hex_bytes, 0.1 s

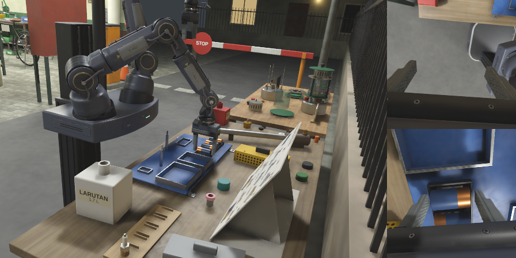R 85 546 1232, -1 100 0, -90 0 43, 73. L -13 121 1698, 0 100 0, -42 0 -91, 110. Base. Camera 592, 3 35 94, 100 -7 0

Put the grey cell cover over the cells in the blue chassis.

84F7DE73F8018007AB6AA800800800800800800000800800800
